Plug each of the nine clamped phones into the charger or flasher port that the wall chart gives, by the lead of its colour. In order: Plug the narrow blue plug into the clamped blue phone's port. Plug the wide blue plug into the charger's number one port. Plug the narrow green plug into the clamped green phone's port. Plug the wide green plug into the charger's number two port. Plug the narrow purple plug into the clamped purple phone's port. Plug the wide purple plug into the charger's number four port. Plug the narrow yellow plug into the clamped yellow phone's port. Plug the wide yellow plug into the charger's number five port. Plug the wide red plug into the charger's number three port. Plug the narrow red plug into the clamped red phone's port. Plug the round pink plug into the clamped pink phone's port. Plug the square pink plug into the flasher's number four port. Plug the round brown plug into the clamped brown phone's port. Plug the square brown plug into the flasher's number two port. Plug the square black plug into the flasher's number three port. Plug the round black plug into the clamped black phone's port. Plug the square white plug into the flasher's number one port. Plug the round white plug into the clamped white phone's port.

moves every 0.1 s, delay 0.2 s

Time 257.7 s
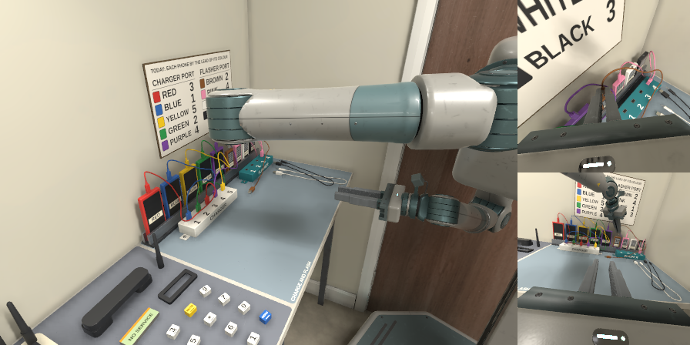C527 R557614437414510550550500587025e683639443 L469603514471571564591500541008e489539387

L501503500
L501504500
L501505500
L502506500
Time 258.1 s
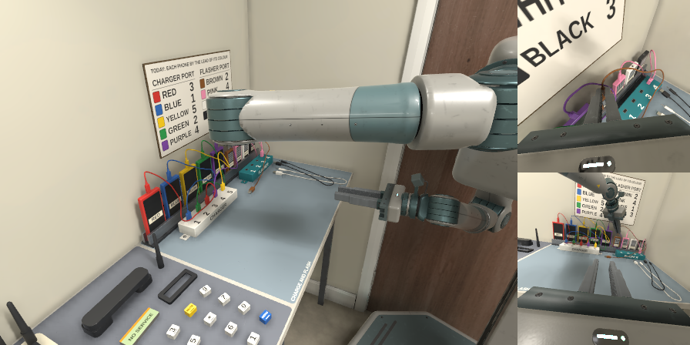C527 R557614437414510550550500587025e683639443 L469604514471571564591500541008e489540387

hold
hold
hold
L501500500
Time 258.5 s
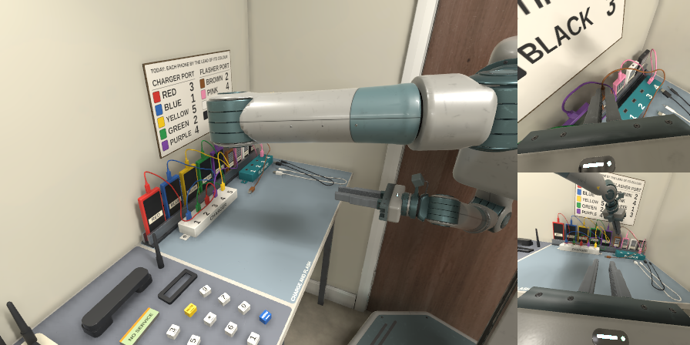C527 R557614437414510550550500587025e683639443 L469605514471570565591500541008e489541387

L501494501499500499500
L501493500496500498500
L502493500494500498500
L502497500
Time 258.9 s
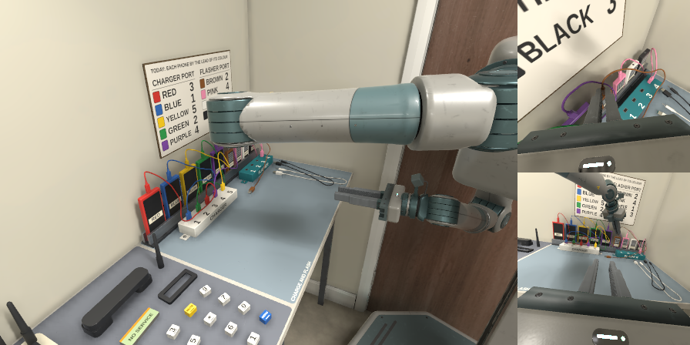C527 R557614437414510550550500587025e683639443 L469605514472571564591500541008e489541387

L502500500497500499500e502494509
Re499500500 L501503500
L501505499
hold
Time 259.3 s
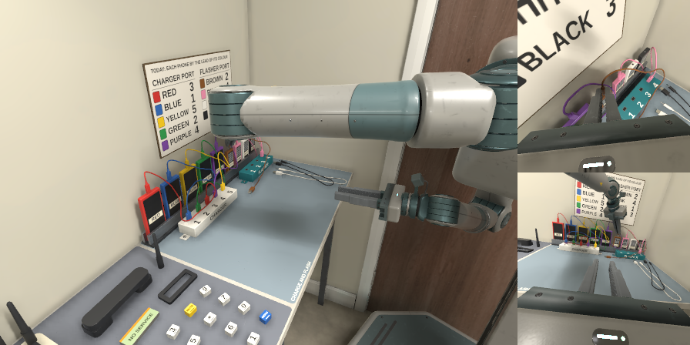C527 R557614437414510550550500587025e683639443 L469605514473575560591500541008e489538390

hold
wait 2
L502502499499500499500
L502504499
L502507499
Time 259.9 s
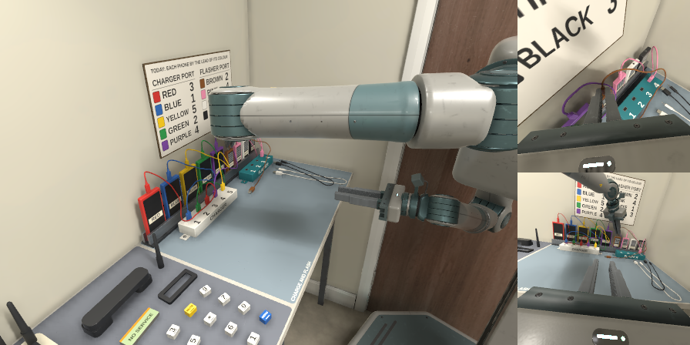C527 R557614437414510550550500587025e683639443 L469606514473575561591500541008e489539390

L502509499498500499500
L502512499498500498500
L502512499
L502512499498500497500
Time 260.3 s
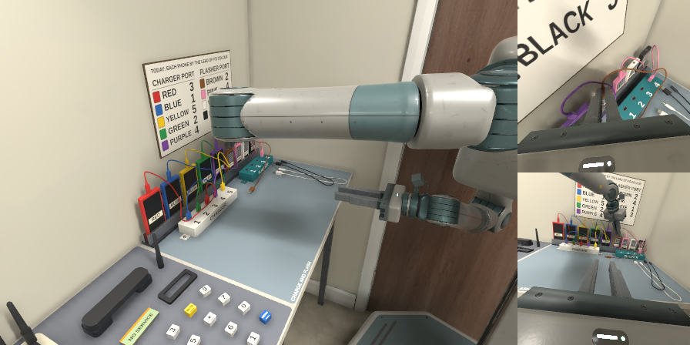C527 R557614437414510550550500587025e683639443 L469607514473575561591500541008e489539390

L502511499498500497500
L502510500498500499500
L502507500498500501500
L503505499499500502500
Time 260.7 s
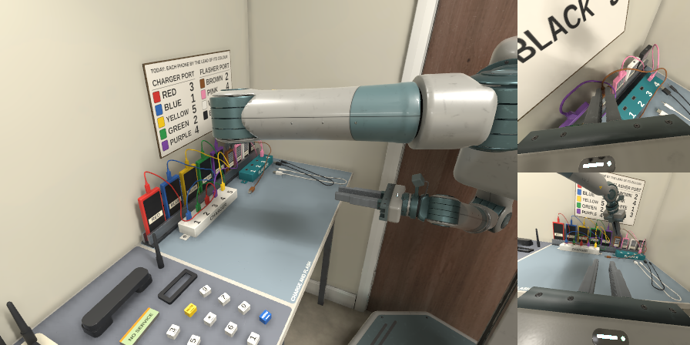C527 R557614437414510550550500587025e683639443 L469608514475575561591498541009e489540390

L502503499e501499504
Re500500500 Le500498502
hold
hold
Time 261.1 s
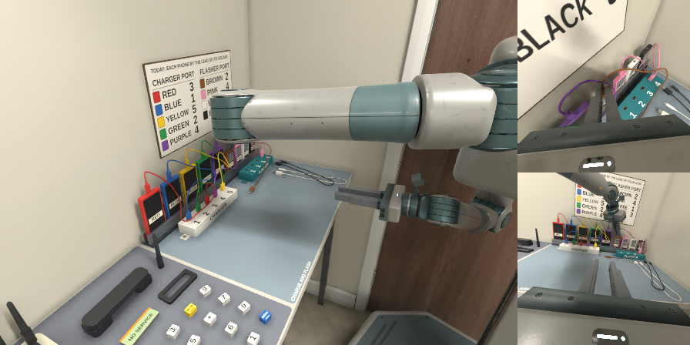C527 R557614437414510550550500587025e683639443 L469608514473575561591500541008e490540390

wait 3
L502500500499500500500
L502497500
hold
hold
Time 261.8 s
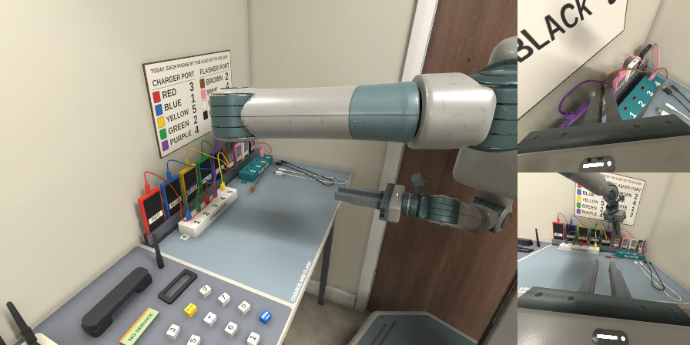C527 R557614437414510550550500587025e683639443 L469608514473575561591499541008e489540390

hold
hold
hold
L502497499500500500519
hold
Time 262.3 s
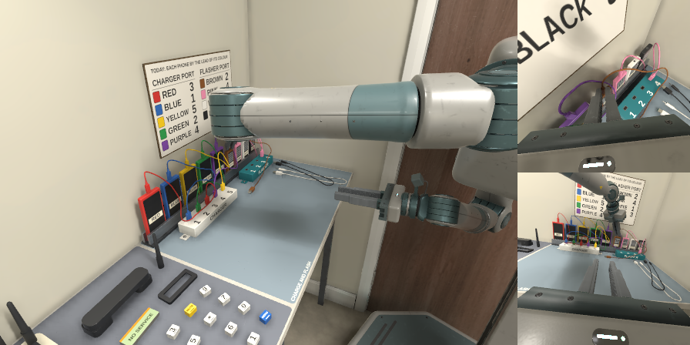C527 R557614437414510550550500587025e683639443 L469608514473575560591500541008e489539391

hold
hold
L502498499
L503496496
L507491489499502500500
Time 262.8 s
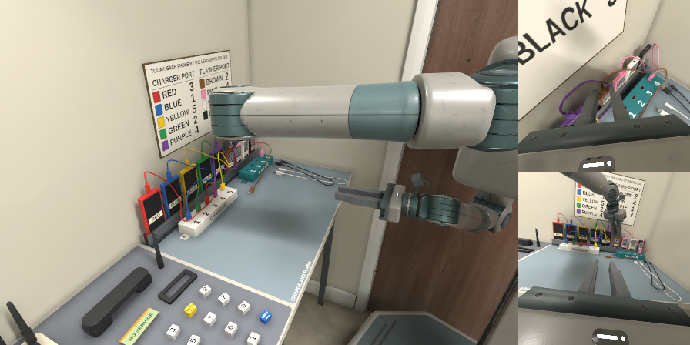C527 R557614437414510550550500587025e683639443 L469608514473575560591500541027e489539391

L511486480496504499500
L516483472490509497500
L521484467484514495500
L523488467477520494500
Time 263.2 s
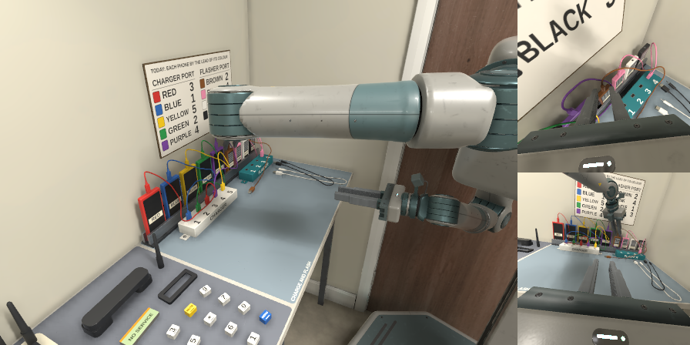C527 R557614437414510550550500587025e683639443 L470606512474576560592500540027e489538388

L524495470472524493500
L524500475468528494500
L523503479467529496500
L522505481466529499500
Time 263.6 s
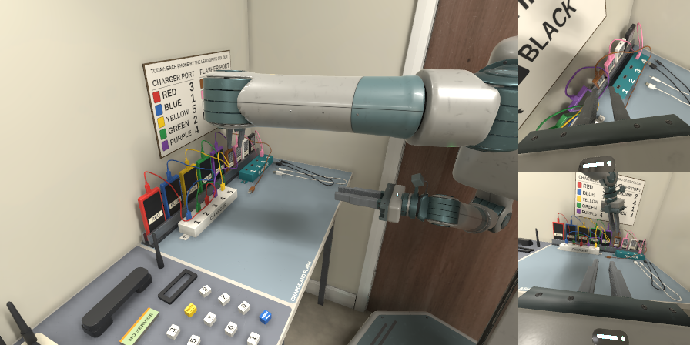C527 R557614437414510550550500587025e683639443 L476602501488588546597501523027e488530387

L521505481466529502500
L521507482466529505500
L521510482466529507500
L520517484467528510500
